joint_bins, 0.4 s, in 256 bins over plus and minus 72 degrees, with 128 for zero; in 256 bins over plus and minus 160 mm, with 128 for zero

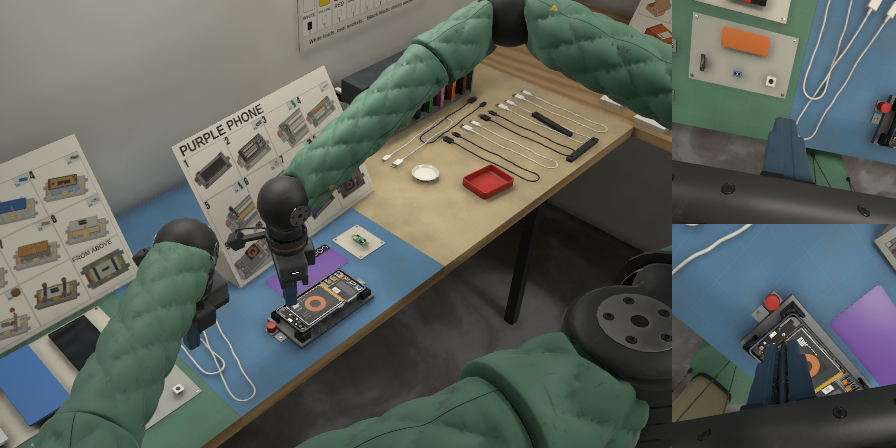R joints 99 1 -115 93 -83 65 24, 665 238 77, 0 0 -100, 91 -42 0, 9. L joints 88 78 -97 123 77 -77 50, 633 450 142, 15 1 -99, 7 -100 0, 0. Torso joints 736. Base. Camera -92 758 994, 59 -49 -64, -64 -77 0

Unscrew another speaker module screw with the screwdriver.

126 129 131 128 126 131 46 1 128 128 128 128 128 128 128 0 128 128 128 128
